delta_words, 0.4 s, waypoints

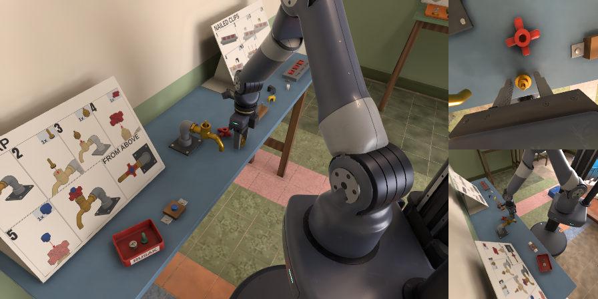R 93 664 797, -1 100 0, 50 0 87, 46. Camera 686, 4 66 75, 100 -6 0

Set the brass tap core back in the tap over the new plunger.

R right 0 tipaway 0 close 46
